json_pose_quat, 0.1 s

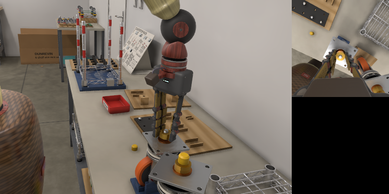R 539 -75 188, 0 0 -100, 63 -77 0, 32. Base. Camera 338 -684 542, 20 90 -38, 98 -19 7
{"arm": {"position": [0.539, -0.075, 0.188], "rotation": [0.001, -0.942, -0.336, 0.001], "gripper": 0.032}, "base": [0.000, 0.000, 0.000]}

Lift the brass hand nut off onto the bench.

{"arm": {"position": [0.540, -0.075, 0.188], "rotation": [0.001, -0.823, -0.568, 0.002], "gripper": 0.024}}
